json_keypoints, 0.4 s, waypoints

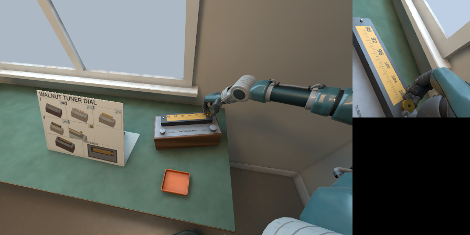R 547 -300 955, 0 0 -100, 93 37 0, 15, tips 15 32 124, 24 63 125, 5 63 125, -10 43 56, -22 42 51. Base. Camera 131 -26 1432, 66 -17 -73, -26 -97 0
{"arm": {"points": [547.7, -299.6, 1075.4, 531.0, -306.6, 955.5, 564.0, -293.6, 955.4], "thumb": [15.5, 32.4, 123.7], "index": [24.3, 63.0, 125.2], "middle": [4.9, 62.6, 124.8], "ring": [-10.4, 42.7, 55.8], "little": [-22.1, 42.3, 50.8]}, "base": [0.0, 0.0, 0.000]}

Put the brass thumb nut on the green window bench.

{"arm": {"points": [549.2, -301.4, 1077.7, 543.3, -310.0, 957.8, 554.9, -293.3, 957.7], "thumb": [16.0, 57.4, 113.7], "index": [22.1, 49.7, 120.6], "middle": [5.6, 51.1, 119.7], "ring": [-10.2, 42.5, 55.8], "little": [-21.6, 42.3, 50.7]}, "base": [0.0, -0.1, 0.000]}
